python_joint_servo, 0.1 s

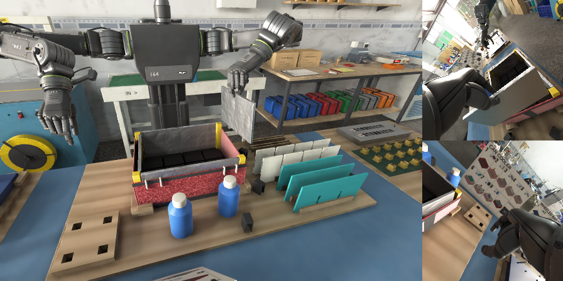R joints 112 75 -112 123 65 -63 55, 494 -296 207, 0 0 -100, 100 -1 0, 21, tips 12 16 104, 13 63 105, 5 37 62, -8 34 55, -18 33 50. L joints 105 58 -94 104 123 -60 -40, 491 153 282, 6 -7 -100, -17 98 -8, 0, tips 12 -33 104, 13 -48 105, 6 -38 53, -8 -34 48, -18 -34 44. Torso joints 730. Base. Camera 1034 -86 482, -82 25 -52, 28 96 1
right.servo_j([1.955, 1.301, -1.950, 2.139, 1.131, -1.097, 0.964])
right.gripper.move(0.021)
right.move_thumb(0.012, 0.016, 0.104)
right.move_index(0.013, 0.063, 0.105)
right.move_middle(0.005, 0.037, 0.062)
right.move_ring(-0.008, 0.034, 0.055)
right.move_little(-0.018, 0.033, 0.050)
left.servo_j([1.826, 1.006, -1.644, 1.812, 2.139, -1.055, -0.692])
left.gripper.move(0.000)
left.move_thumb(0.012, -0.033, 0.104)
left.move_index(0.013, -0.048, 0.105)
left.move_middle(0.006, -0.038, 0.053)
left.move_ring(-0.008, -0.034, 0.048)
left.move_little(-0.018, -0.034, 0.044)
torso.move(0.730)
base.move(0.000, 0.000, 0.000)

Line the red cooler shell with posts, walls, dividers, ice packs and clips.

right.servo_j([1.957, 1.302, -1.949, 2.139, 1.134, -1.099, 0.963])
right.move_middle(0.005, 0.037, 0.061)
right.move_little(-0.017, 0.033, 0.049)
left.servo_j([1.814, 0.950, -1.648, 1.776, 2.203, -1.080, -0.817])
left.move_thumb(0.014, -0.045, 0.100)
left.move_index(0.015, -0.036, 0.100)
left.move_little(-0.018, -0.033, 0.044)
